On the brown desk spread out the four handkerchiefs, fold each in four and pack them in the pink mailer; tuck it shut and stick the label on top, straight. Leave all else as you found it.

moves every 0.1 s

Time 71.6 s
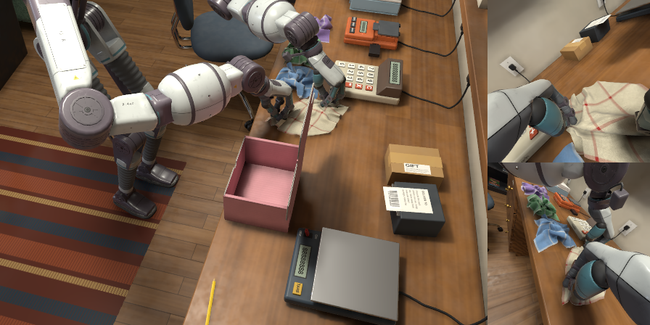C548 R524742516502600501587498549000t517565647i529560652m504566652e408675436 L565744530502600499414502551000t521433646i534443651m506434653e484714641

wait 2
R500504499 L500501500
R500502499 L500499500
R500498499 L501495500
R500494499 L501491500
R500490499i500484492 L500487500
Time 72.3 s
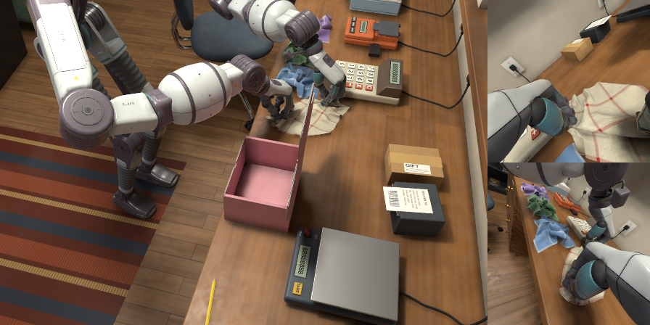C548 R524741516501600501587498549000t517565647i529560652m504566653e408675436 L566742530501600500414501551000t521433646i534443651m506434653e485713641

R500488500 L499486500
R500487501 L500485500
R500489501 L501489500
L500495500
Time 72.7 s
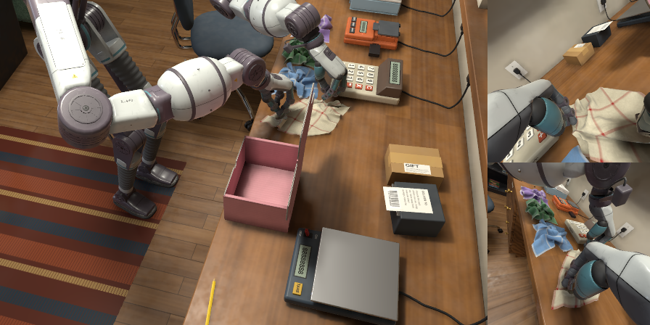C548 R524736516502600501587498549000t518565647i531560652m504566653e408673435 L565736530501600499414502551000t521433646i534443651m506434653e487712641

hold
R500500500 L500500500
R500498500500501500500t506511494i499490495m502493497 L500499500500501500500t503491494i496507496m501505497
R500497499500502500500t503488502i501508501m500507500 L499497501500503500500t501514503i498492502m500491501
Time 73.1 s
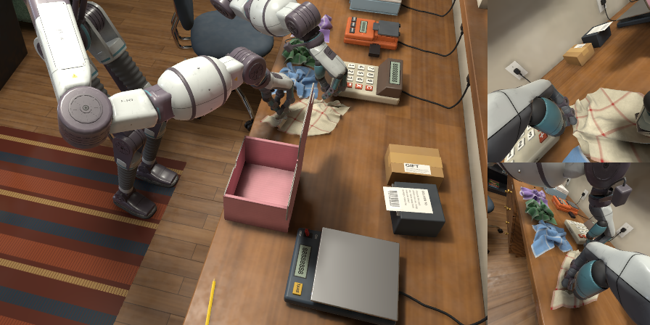C548 R524735516501600501587498549000t519565647i531559652m504566653e408672435 L565736530501600500414501551000t521433646i533443651m506434653e487712641

R499496499500504500500t502467505i502527504m499522502 L497494501500506500500t499537507i499471505m499482502
R498492498500506500500t500458506i502529505m498526503 L495490502500510500500t500537507i501467506m499476503
R498489497500508500500t501462505i500528504m501519502 L494488502500512500500t500536507i502468506m499479503
R498489496499508500500t500483501i498513500m502508500 L494487503499512501500t500521501i500486501m501489501
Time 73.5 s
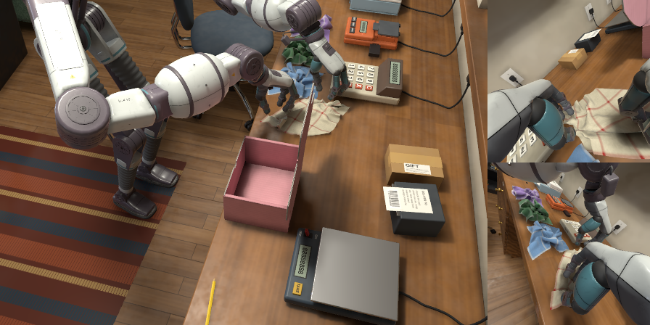C548 R523732515502600501591498541042t519528652i533588656m504591655e406673435 L564732531502600500422502562035t519467652i533411657m504411655e489710645

R498492498499507500500 L495489502499510501500t500511500i499495499m501496500
R499494499499505500500 L497492501500507501500t501507501i498498499
R499497499t501500501i499500500 L498497500500504500500
hold
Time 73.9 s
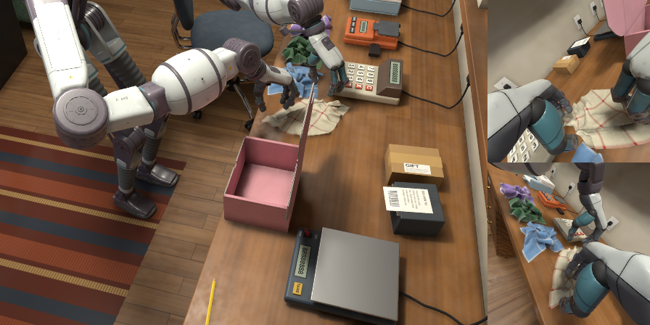C548 R522729514501600500594499534052t520522652i531594656m505593655e406673434 L562728532501600499429502570051t520478652i531407655m505407655e491708647

L500501501
Rt501501500i499499499 Lt501499500i499500499
hold
hold
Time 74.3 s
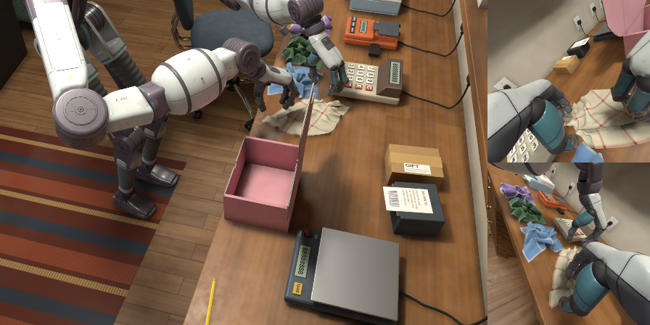C548 R522729514501600500594499534050t521523653i530593655m505594655e406673434 L562729532501600499429502570050t520477653i530407655m505407655e491708648

Lt501500501
L500501500
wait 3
Rt501498501i500503501m500498499
Rt500490502i498512502m501485491
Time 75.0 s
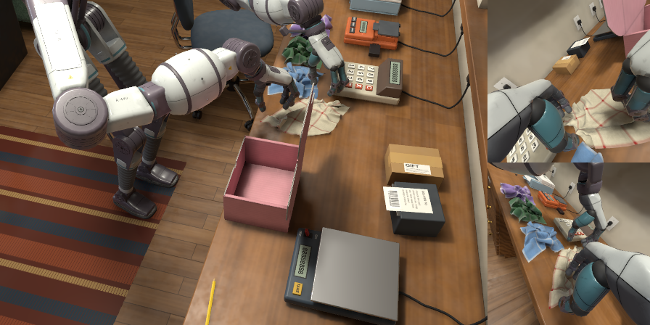C548 R522729514501600500594499534052t521521653i530595655m505592654e406673434 L562729532501600499429502570050t521478654i530407654m505407655e491708648

Rt500478502i495524501m502469472
Rt501474500i493529498m502466451
Rt501475497i494521497m501479455
Ri496511497m501494476
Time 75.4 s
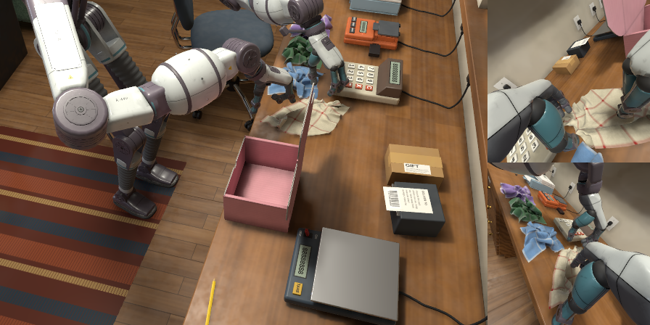C548 R522729514501600500594499534079t522491653i522626654m508554601e406673434 L562729532501600499429502570050t521478654i530407654m505407655e491708648

Rm501499488
hold
Ri500501500m500500495
Lt500501500i499498501m501502499
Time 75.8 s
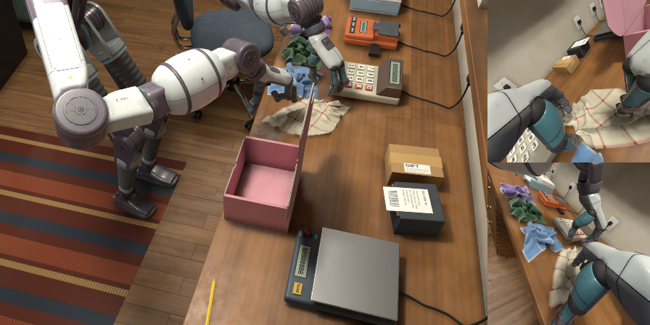C548 R522729514501600500594499534085t522486652i521629653m508554593e406673434 L562729532501600499429502570050t521478654i530407655m505407655e491708648

Lt500510501i498488502m501515491
Lt500523501i495480501m501531472
Lt500529499i493471498m502534450
Lt501525497i494480497m503521455
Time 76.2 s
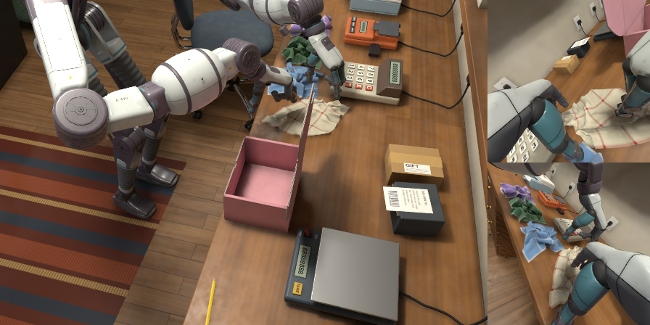C548 R522729514501600500594499534084t522486652i521628653m508554593e406673434 L562729532501600499429502570072t521504654i524378655m508444612e491708648

Li497487497m501506475
Lm500502491
Lm500500494
hold
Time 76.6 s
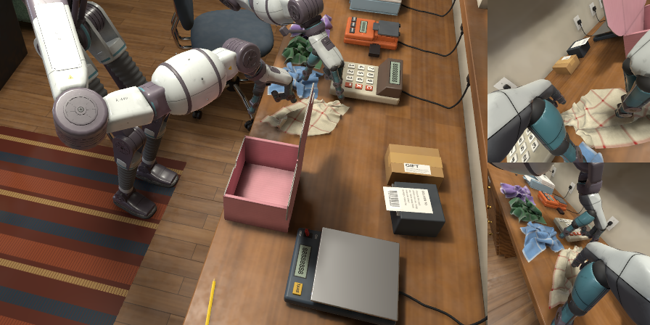C548 R522729514501600500594499534084t522486652i521628653m508554593e406673434 L562729532501600499429502570084t522513652i522371653m508446594e491708648

hold
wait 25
Rt500502501i500497501 Lt499493502i499502501
R500501500500501500500t500505501i500494501 Lt499489502i499505502
R500502500t500508501i500491501 Lt500487501i500508502
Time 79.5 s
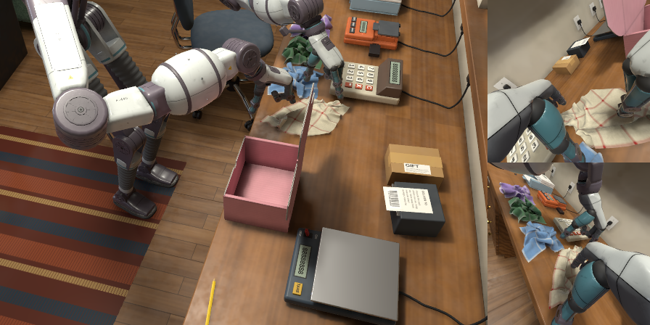C548 R522730514501600500594499534079t522489653i522622655m508554593e406673434 L562729532501600499429502570074t521505654i521375654m508446593e491708648

R499503500501502500500t500511501i500491500 Lt500489500i500509501
R499504500t500511501i500491500 Lt500491499i500510500
R499505500500502500500i500491500 Lt500491500i500510500
R499505500500503500500i500490500 Lt500490500i500509500
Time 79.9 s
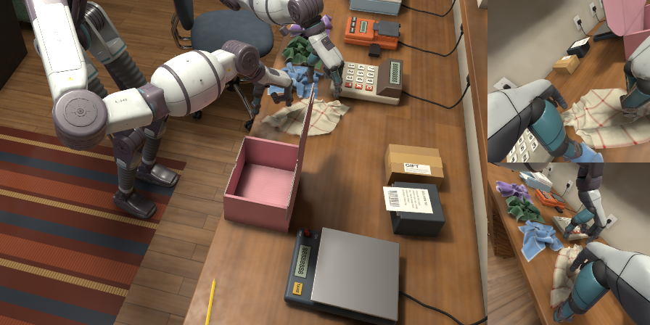C548 R522731514501600500595498531059t522502655i522610655m508554593e405674435 L562729532501600499429502570054t522492653i522389655m508446593e491708648

R499504500500503500500t499502498i499489500 Lt500490500i500510500
R499504499500503500500t499505499i499489500 Lt500490500i500510500
R499504499t500508500i500490500 Lt500491500i500510500
R499505500500502500500t500510500i501495500 Lt500491500i500510500
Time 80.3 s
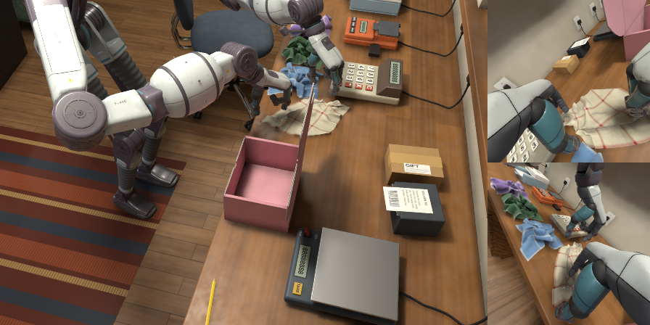C548 R522733513501600501596498528046t521509654i521597655m508554593e404676436 L562729532501600499429502570036t521480653i522402655m508446593e491708648

R499505500500503501500t500511500i501495500 Lt500502500i500501500
R499505500500503501500t500510500i500495500 Lt501492499i501510499m500500498
R499504500500503500500t500510500i500496500 Lt500501500i500503500m500499500
R499504500t500502500i500496500 Lt500497500i500504500m500500501
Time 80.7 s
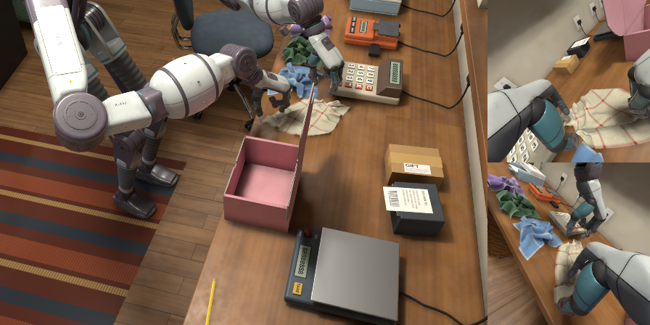C548 R521735514501600501597499523031t521521654i522592655m508554592e404678436 L562729532501600499429502570029t522476653i522408655m508445592e491708648

R499504500500502500500t501513498i502484497m500500498 Lt500490498i501511498m500500499
R500504499500503500500t500501500i500499500m500500501 L500500500500500501500t500499500i500501500m500500501
R500504500500503500500t500501500i500502500m500500501 Lm500500501
R499504500499502500500i499508501 Lm500500501
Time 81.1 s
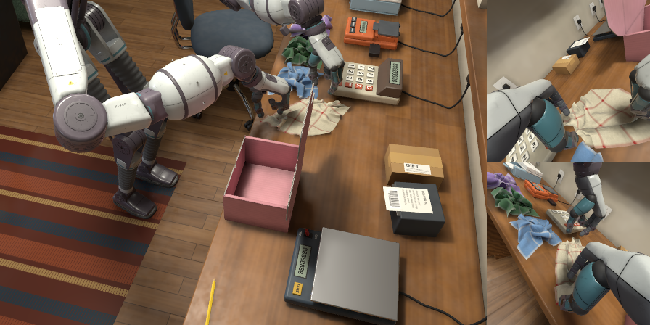C548 R521737513501600501598499520026t521525653i523588654m508554593e403679437 L562729532500600499429501570026t522474653i522410655m508446593e491708648

R499505500500502500500
R499505500500503500500
R499504499500503500500e499501500
R499504500500503500500
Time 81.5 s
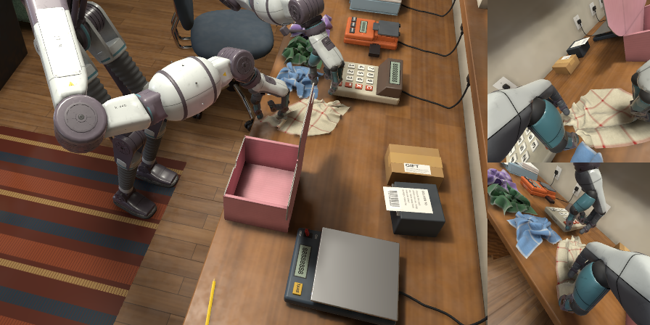C548 R521739513501600501599499516028t521525653i522591655m508554593e402680438 L562729532500600499429501570027t521475653i522409655m508446593e491708648

R499504499
R499504500500502500500
R500503499500502500500
hold
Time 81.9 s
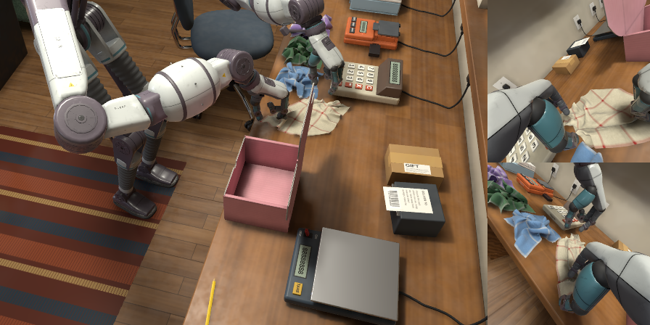C548 R520740513501600501599499513028t521525653i522591655m508554593e402681438 L562729532500600499429501570027t521475653i522409655m508446593e491708648

R500501500500501500500
hold
R499501500
hold
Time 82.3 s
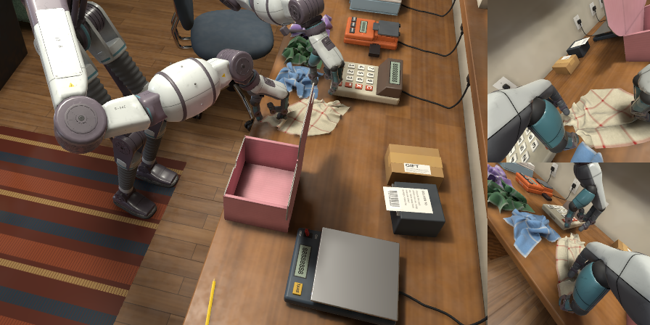C548 R520741513501600501599499512028t521525653i522591655m508554593e402682438 L562729532500600499429501570027t521475653i522409655m508446593e491708648

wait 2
R500501500
R500502500
R500503500
hold
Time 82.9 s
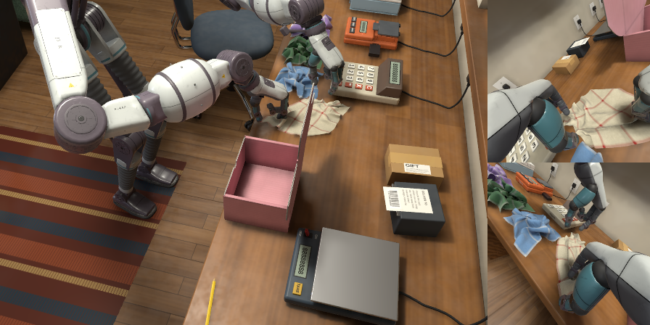C548 R520741513501600501599499512028t521525653i522591655m508554593e402682439 L562729532500600499429501570027t521475653i522409655m508446593e491708648

R500502500
R500502500
R500503500
R500503500
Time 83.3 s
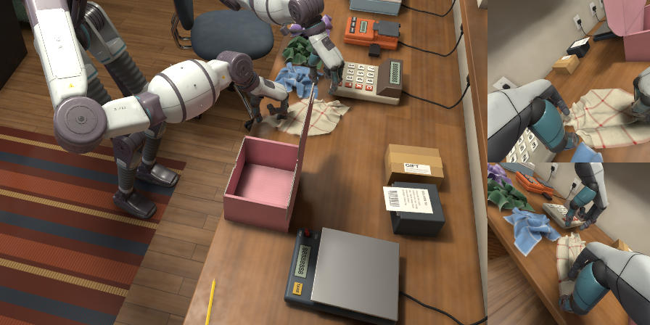C548 R520742513501600501599499512028t521524653i522591654m508554593e402682439 L562729532500600499429501570027t521475653i522409655m508446593e491708648

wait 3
Rt500505500i500498500
Rt500506500i500496500
R500502500
Rt500506500i500496500
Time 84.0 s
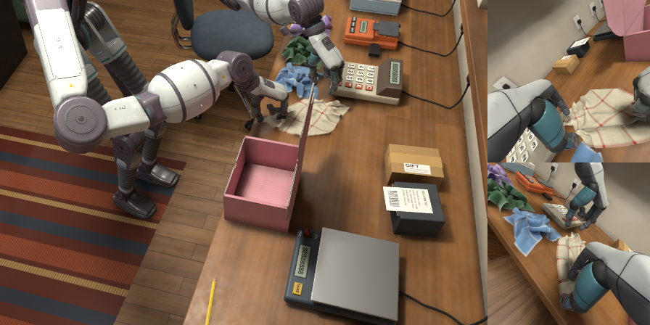C548 R520742513501600501599499512022t521529653i522589655m508554593e402682439 L562729532500600499429501570027t521475653i522409655m508446593e491708648

Rt500505500i500496500
Rt500505500i501495500
Rt500505500
Rt500505500i501495500
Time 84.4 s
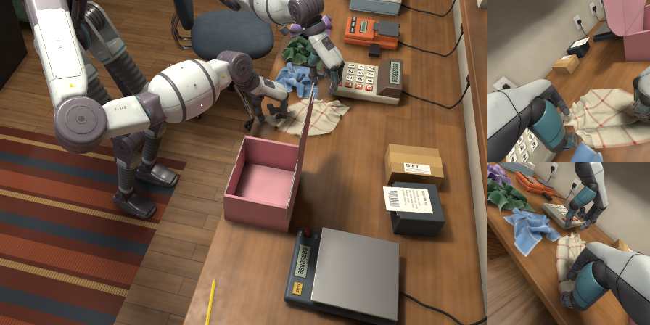C548 R520742513501600501599499512016t521533654i523585655m508554593e402682439 L562729532500600499429501570027t521475653i522409655m508446593e491708648

Rt500505500i500495500
Rt500506499i500495500
Rt500506499i500495500
Rt500505500i501494500
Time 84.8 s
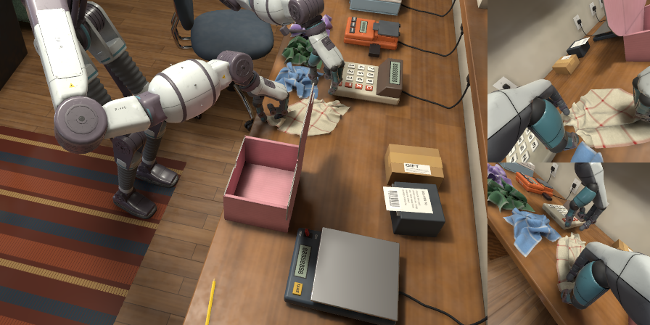C548 R521742513501600501599499512008t521539653i523581655m508554593e402682439 L562729532500600499429501570027t521475653i522409655m508446593e491708648

Ri501494500
Rt500504500i501493500
Rt500505500i501492500
Rt500505500i501492499
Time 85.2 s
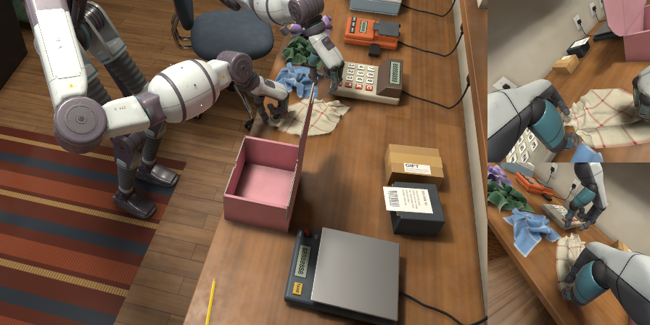C548 R521742513501600501599498512001t522544653i524575656m508554593e402682439 L562729532500600499429501570027t521475653i522409655m508446593e491708648

Rt500505500i501490499
Rt500505500i501491499
R499502500t500505500i501492499
Rt500505499i501492498
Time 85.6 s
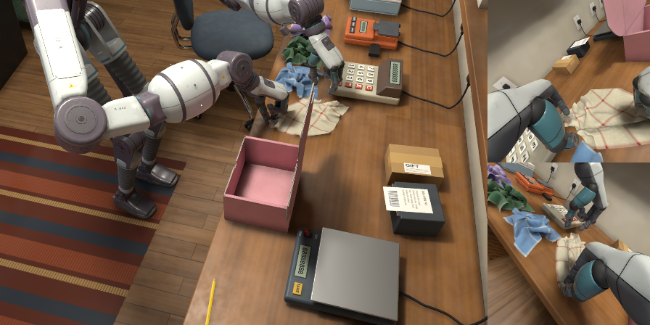C548 R520742513501600501599499512000t521548654i525568656m508554593e402682439 L562729532500600499429501570027t521475653i522409655m508446593e491708648

Rt500506499i501493498
R499503499t500503499i500497499
Rt500508498i501493498m500500499
Rt501512496i502488496m500499496
R500502499t501514495i502485495
Rm500500496
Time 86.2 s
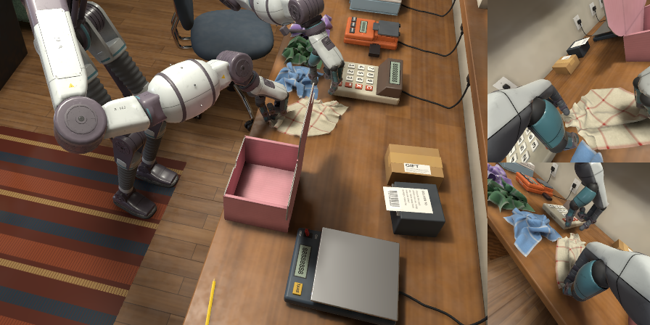C548 R520742513501600501599499512000t521549654i525567656m508554589e402682439 L562729532500600499429501570027t521475653i522409655m508446593e491708648

Rm501500496
R500503500m501500496
Rm500500496
Rm500500496
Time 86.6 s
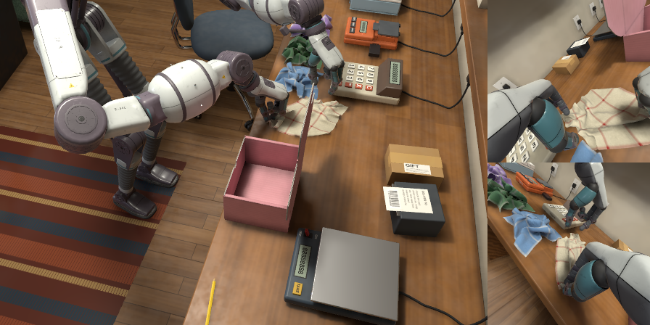C548 R520742513501600501599499512000t521549654i525567656m509554584e402682439 L562729532500600499429501570027t521475653i522409655m508446593e491708648

R499502499m500500496
Rm500500497
Rm500501498
R500503500m500501498
Rm500502498
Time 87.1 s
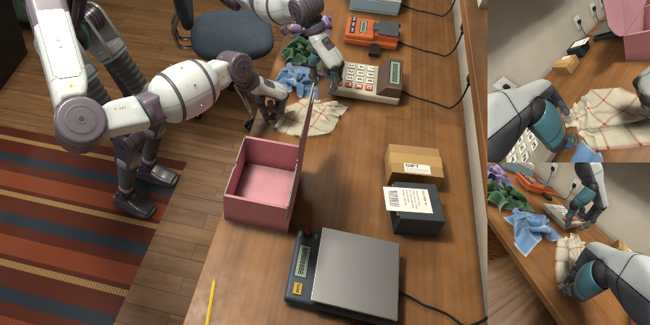C548 R520742513501600501599499512000t521549654i525567656m509555579e402682439 L562729532500600499429501570027t521475653i522409655m508446593e491708648

hold
hold
R500499500
R500498500
R500493499
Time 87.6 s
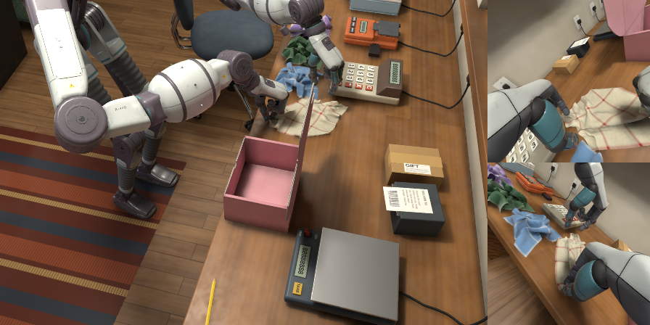C548 R520741513501600501599499512000t521549654i525567656m509556578e402682439 L562729532500600499429501570027t521475653i522409655m508446593e491708648

R500489500
R500487500
R499489500
R499493498499499500500
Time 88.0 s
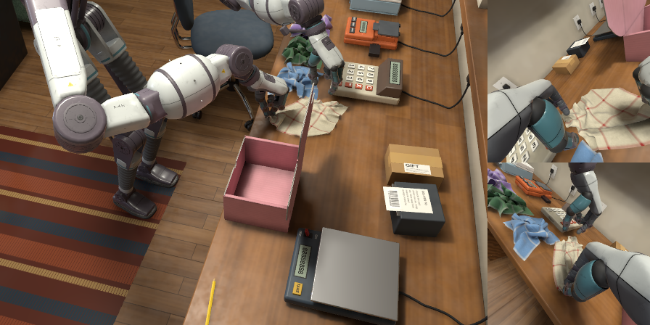C548 R520736513501600501599499512000t521549654i525567656m509556578e402681438 L562729532500600499429501570027t521475653i522409655m508446593e491708648

R498496497
R495498494500498500500
R493498491500498500500
R490498488500498500500
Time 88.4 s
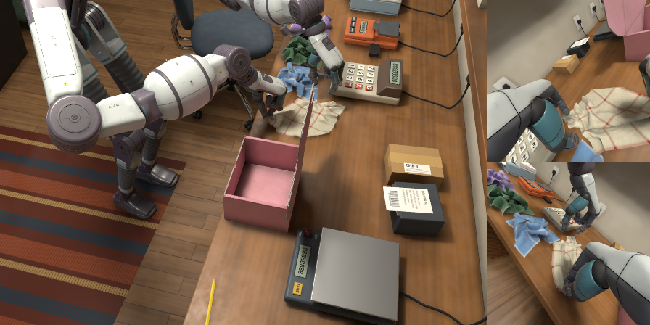C548 R518735510501600500599499515000t521549654i525567656m509556578e400679436 L562729532500600499429501570027t521475653i522409655m508446593e491708648

R489499487500498500500
R489499486
R490500487500499500500
R492500490
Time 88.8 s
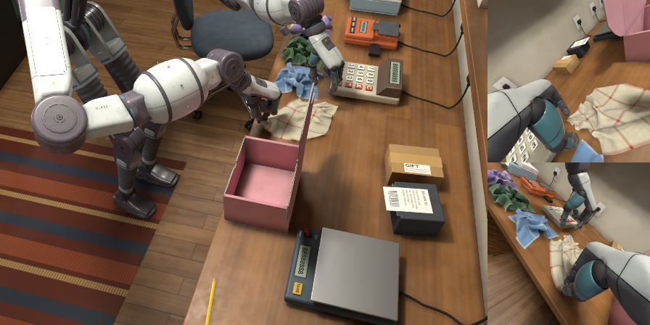C548 R513735504501600500599499517000t521549654i525567656m509556578e394676433 L562729532500600499429501570027t521475653i522409655m508446593e491708648

R495500494500499500500
R498500497
hold
hold
hold
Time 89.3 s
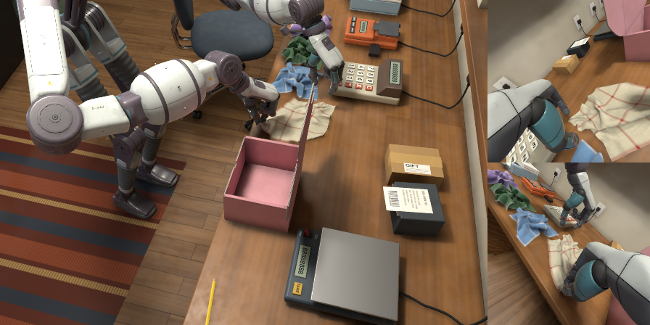C548 R512735503501600500598499518000t521549654i525567656m509556578e392675432 L562729532500600499429501570027t521475653i522409655m508446593e491708648

L497500500501502500500
L493500500501504500500
L486501500500507500500
L480502500500510500500
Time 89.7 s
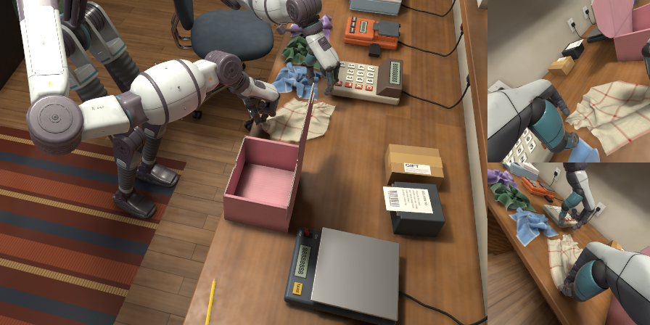C548 R512735503501600500598499518000t521549654i525567656m509556578e392675432 L558729532501600500434501576027t521475653i522409655m508446593e491708649

L477503501500513500500
L477505500500515500500
L478508500500515500500
L481509499500515501500
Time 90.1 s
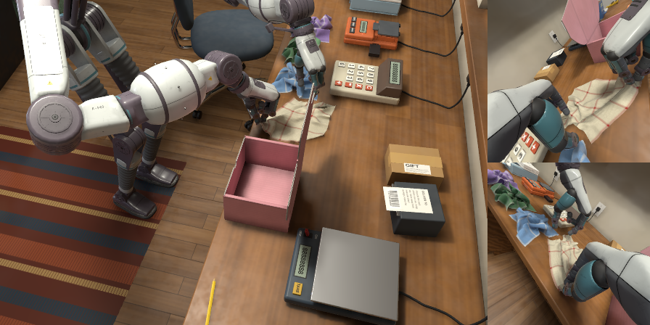C548 R512735503501600500598499518000t521549654i525567656m509556578e392675432 L548731532502600500452501588027t521475653i522409655m508446593e489707655

L484510500500515501500
L487512499500515501500
L491517499500514501500
L494520499499512501500
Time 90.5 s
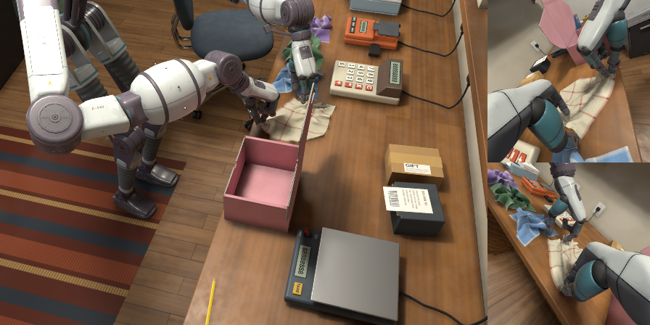C548 R512735503501600500598499518000t521549654i525567656m509556578e392675432 L543737532501600500471501596027t521475653i522409655m508446593e490706658

L496517500499508501500
L498512500500505500500
L500505500
hold
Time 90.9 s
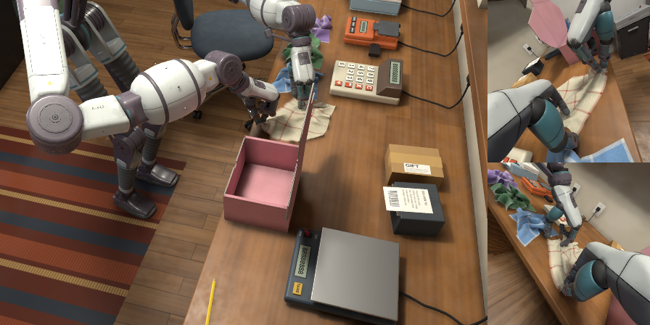C548 R512735503501600500598499518000t521549654i525567656m509556578e392675432 L543742532501600499477501597027t521475653i522409655m508446593e490706658

hold
L500500500
L500501500
L500502500
L500502500
L500502500
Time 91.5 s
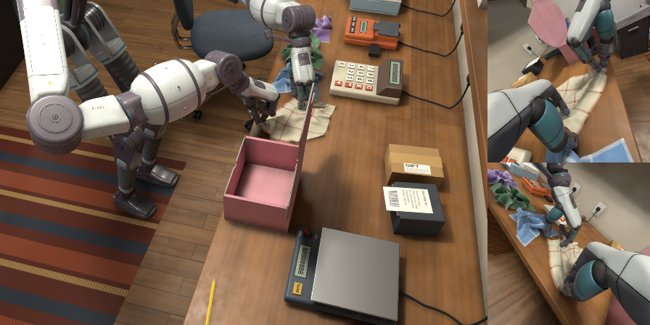C548 R512735503501600500598499518000t521549654i525567656m509556578e392675432 L543742532501600499477501597027t521475653i522409655m508446593e489706658

L500502500
L500503500
hold
L500502500
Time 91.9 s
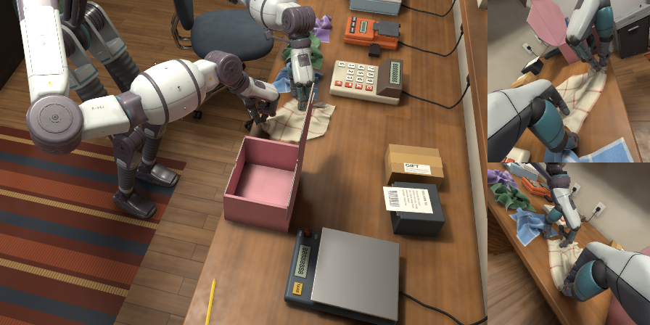C548 R512735503501600500598499518000t521549654i525567656m509556578e392675432 L543743532501600499477501597027t521475653i522409655m508446593e489706658

L500502500
L500503500
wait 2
Lt500495500i500504500
L500502500t500494500i500505500
Li501506500
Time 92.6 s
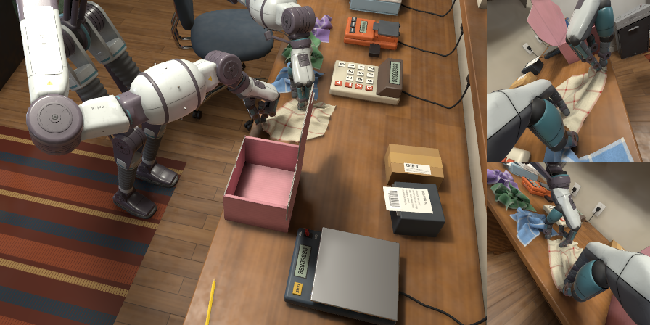C548 R512735503501600500598499518000t521549654i525567656m509556578e392675432 L543743532501600499477501597023t521472653i522412655m508446593e489707658

Lt500495500i501506500
Lt500495500i501506500
Li501507500
Lt500496500i501507500
